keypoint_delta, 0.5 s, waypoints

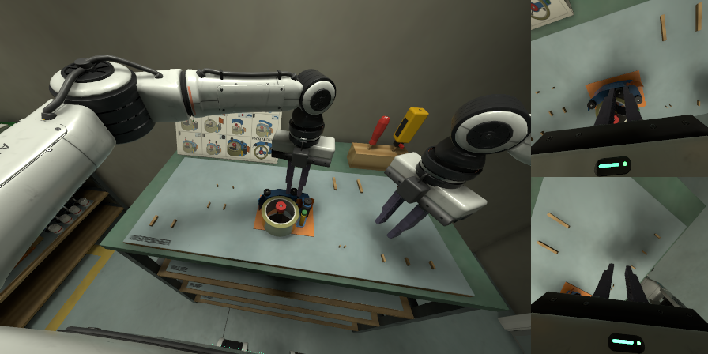R 286 374 208, 0 100 0, 30 0 -96, 27. L 80 374 320, -1 100 0, 96 1 -26, 19. Base. Head 8 45. Camera 467, 0 71 70, 100 0 0

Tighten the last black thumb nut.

R500500500 L499500499472500484531500519 B500500500
